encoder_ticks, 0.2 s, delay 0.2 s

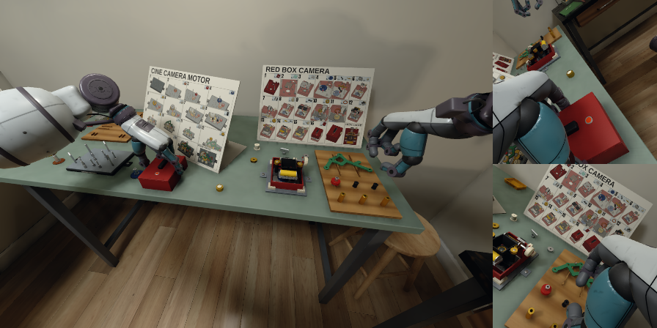R joints 132 73 -83 130 72 -69 55, 652 -250 144, 2 11 -99, 99 13 4, 16, tips 24 32 133, 26 84 135, 9 54 93. L joints 100 68 -58 101 115 -80 -61, 668 344 38, 0 -1 -100, 0 100 -1, 59, tips 21 -5 153, 21 -114 155, 9 -54 82. Torso joints 281. Base. Head 9 39. Camera 262 13 421, 77 12 -63, 15 -99 0
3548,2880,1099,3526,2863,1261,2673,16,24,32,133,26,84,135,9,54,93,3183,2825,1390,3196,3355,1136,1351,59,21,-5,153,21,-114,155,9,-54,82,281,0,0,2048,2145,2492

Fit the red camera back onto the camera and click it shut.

3547,2880,1098,3526,2862,1262,2672,17,24,32,133,26,84,135,9,54,93,3241,2815,1397,3212,3371,1101,1409,44,24,-48,148,25,-70,151,9,-55,79,282,0,0,2048,2145,2492
